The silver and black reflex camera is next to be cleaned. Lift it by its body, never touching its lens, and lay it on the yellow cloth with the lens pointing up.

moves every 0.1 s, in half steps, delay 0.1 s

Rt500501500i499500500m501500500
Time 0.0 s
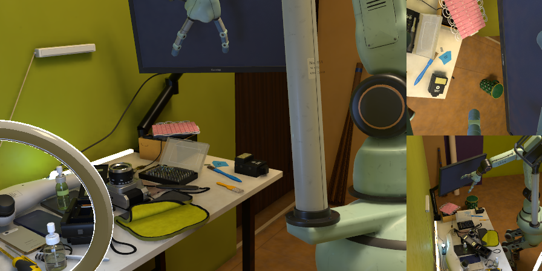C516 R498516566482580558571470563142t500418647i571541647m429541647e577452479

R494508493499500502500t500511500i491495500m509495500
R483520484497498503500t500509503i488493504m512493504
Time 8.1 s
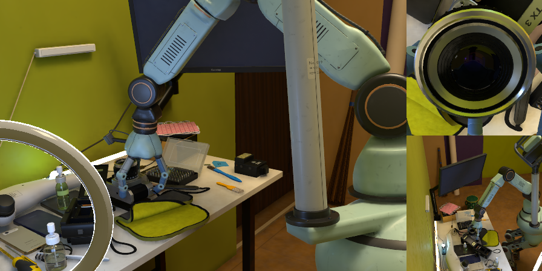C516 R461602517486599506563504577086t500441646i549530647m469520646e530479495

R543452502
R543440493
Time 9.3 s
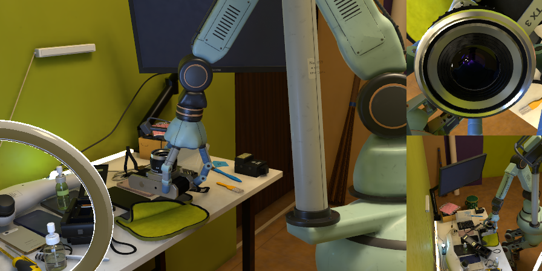C516 R485594491482598507544502590086t500441646i548530647m468520646e547463483

R501544489
R502534496499500502500
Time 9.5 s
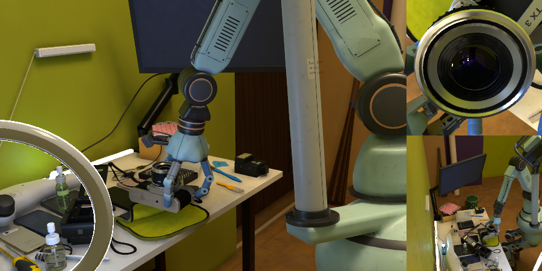C516 R486600489481598507543502590086t500441646i548530647m468520646e542465484

R502524501
R502516501
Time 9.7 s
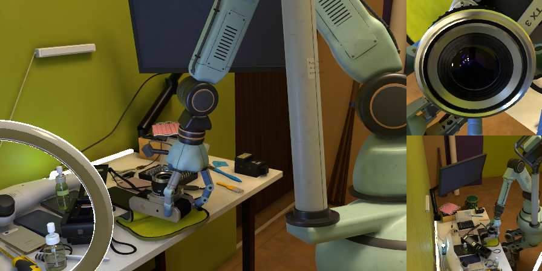C516 R486604489482598506543502590086t500441646i548530647m468520646e539467485

R500510500i459472487
R500508500
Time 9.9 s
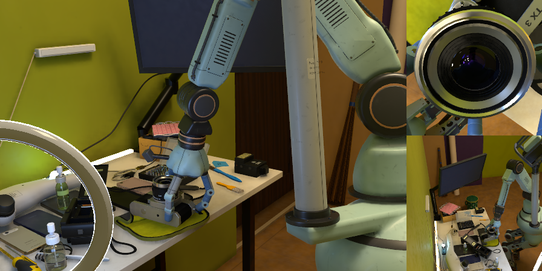C516 R486606489481598506544503590086t500441646i548530647m468520646e538468485

hold
hold
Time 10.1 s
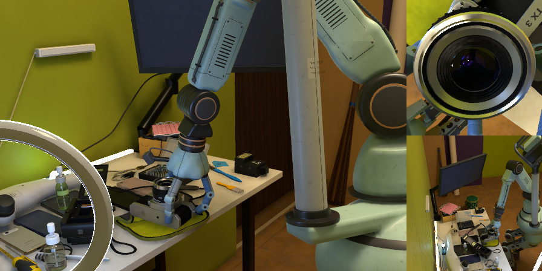C516 R486607489481598506544503590086t500441646i548530646m468520646e538468485

hold
R500496500
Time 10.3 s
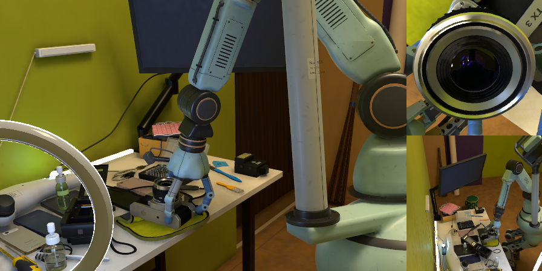C516 R486607489481598506544503590086t500441646i548530646m468520646e538468485

hold
hold
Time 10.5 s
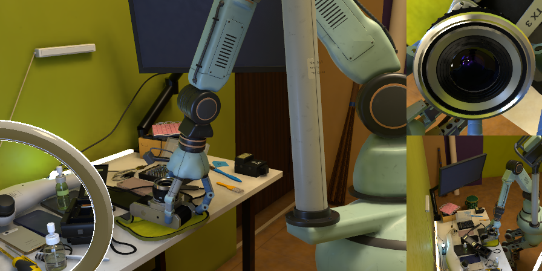C516 R486606489481598506543503590086t500441646i548530646m468520646e538468485

hold
R500496500
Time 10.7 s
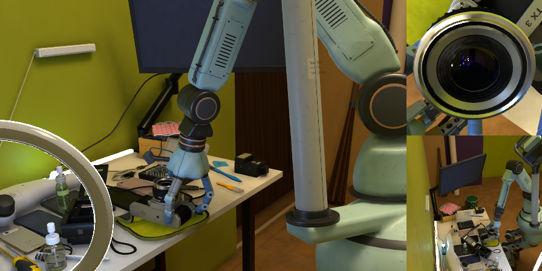C516 R486606489481598506543503590086t500441646i548530646m468520646e538468485

hold
hold
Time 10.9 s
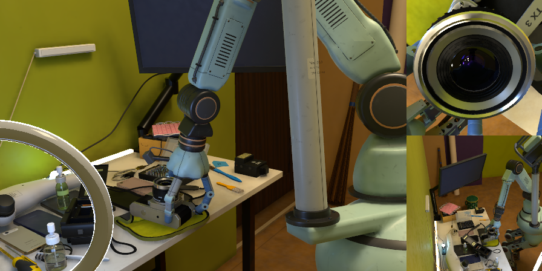C516 R486606489481598506544503590086t500441646i548530646m468520646e538468485

hold
hold
R500502500t500519500i479485498m520487493
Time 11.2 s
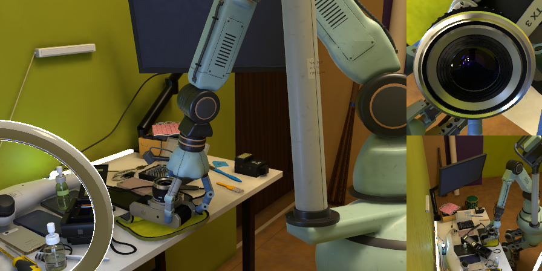C516 R486606489481598506543503590086t500441646i548530646m468520646e538468485

R500506500t500501500i500500501m501500500
Rt500498500i502501500m498501500
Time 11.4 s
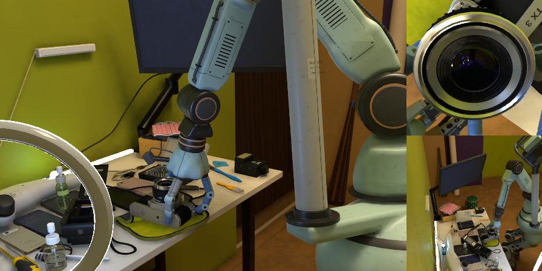C516 R486607489481598506543503590088t500440646i549531647m467520647e538469485

Rt500496500i503502500m497502500
Rt500491500i509504500m487507500
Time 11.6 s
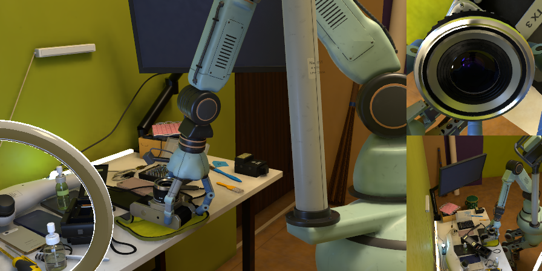C516 R486607489481598506543503590092t500438646i551532647m465522647e538469485

Rt500482499i516507500m468517499
Rt500489500i511504500m464519497
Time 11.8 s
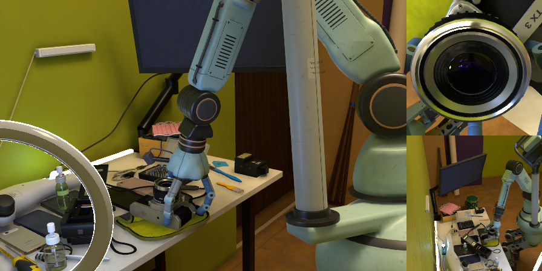C516 R485607489481598506543503590103t500433647i555534647m460524647e538469485

Rt500498500i504501499m467518494
Rm477512492
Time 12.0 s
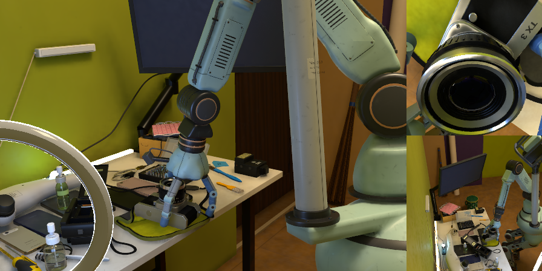C516 R486607489481598506544503590135t500425646i563537647m432539645e538469485

Rt500504501i499499500m498501499
Rt500502500m510495503
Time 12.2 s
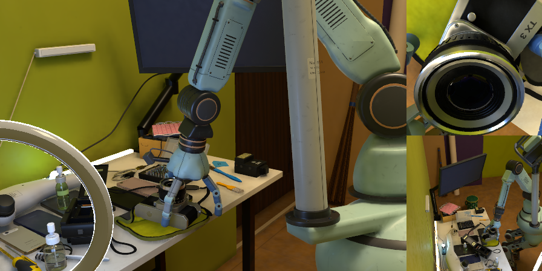C516 R486607489481598506544503590138t500428647i562536646m424543642e538469485

R500498500t500501500m513493504
R502492501m509495503
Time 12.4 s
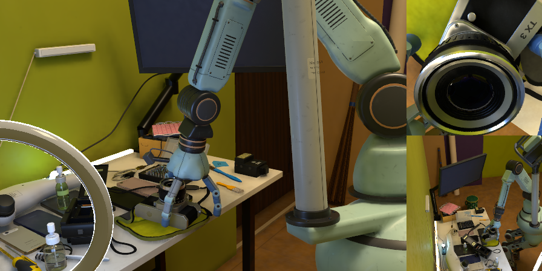C516 R486607489481598506543503590130t500429647i562536647m434539645e538469485

R503482499
R503472497
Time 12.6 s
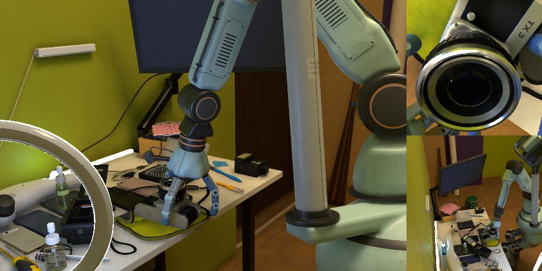C516 R486606489481598506544503590128t500429647i562536647m437537646e538468485

R505460498
R507444499497500501500
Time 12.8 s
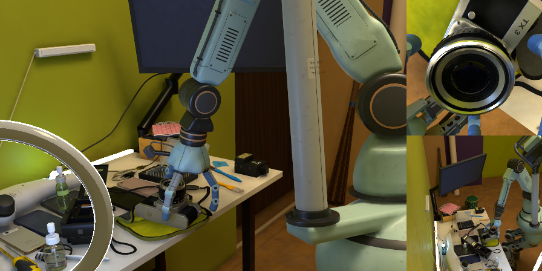C516 R486601489481598506544503590127t500429647i562536647m438536647e543465484

R510430498497500503500
R512420497498500505500
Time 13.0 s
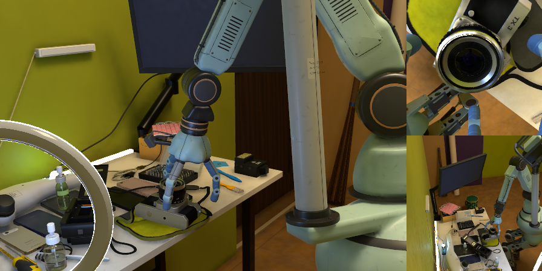C516 R487593489479598505543504590127t500429647i562536647m438536647e550461482

R512414499498500510500
R509414504500500515500
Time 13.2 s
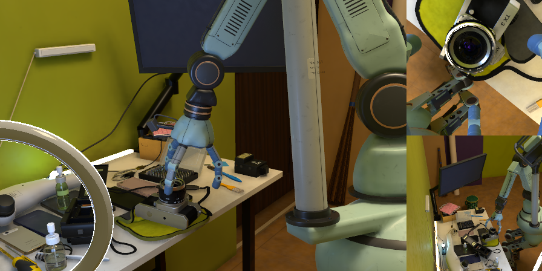C516 R489583488476597504543507590127t500429647i562536647m438536647e560456480

R507420514503500517500
R502432521505500518500
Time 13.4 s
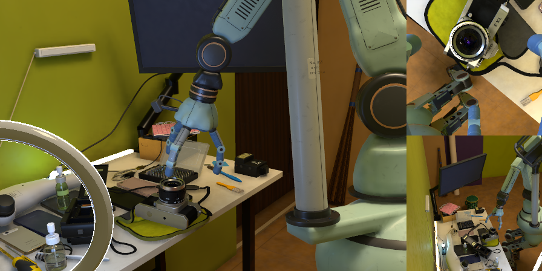C516 R489574490469595506543509590127t500429647i562536647m438536647e570453478

R500454520504500515500
R497472516502500510500
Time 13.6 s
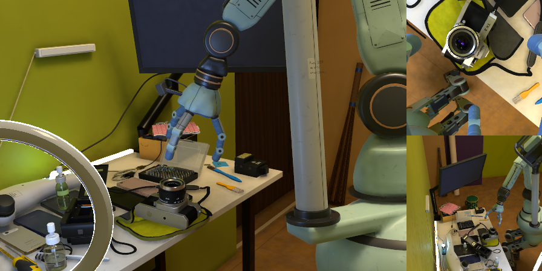C516 R489568492463593507542510590127t500429647i562536647m438536647e575452477

R498488508
hold
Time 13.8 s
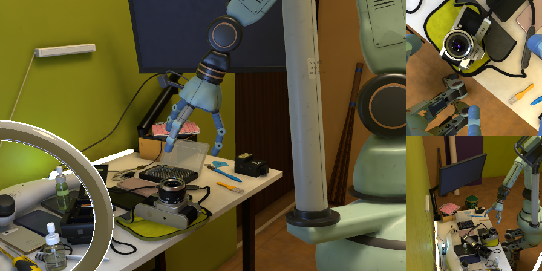C516 R489567493462592507542510590127t500429647i562536647m438536647e577452477

hold
hold
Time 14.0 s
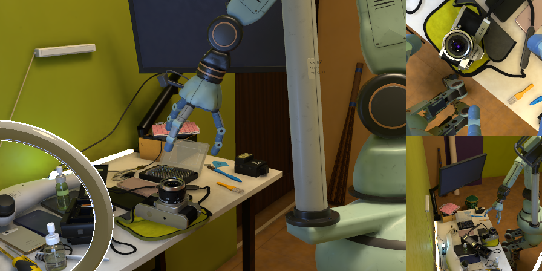C516 R489567493462592507542510590127t500429647i562536647m438536647e577452477

hold
hold
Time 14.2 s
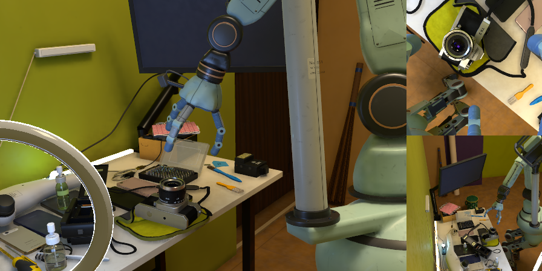C516 R489567493462592507542510590127t500429647i562536647m438536647e577452477

hold
hold
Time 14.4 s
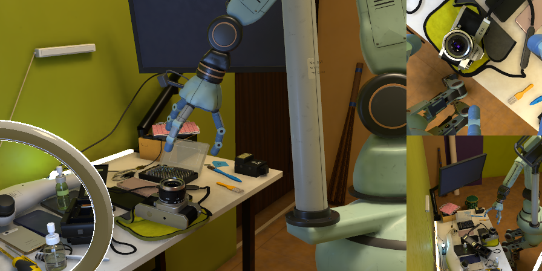C516 R489567493462592507542510590127t500429647i562536647m438536647e577452477

hold
hold
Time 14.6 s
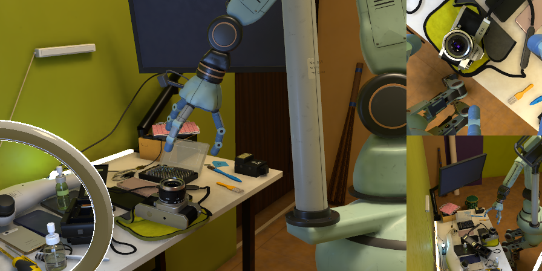C516 R489567493462592507542510590127t500429647i562536647m438536647e577452477

done
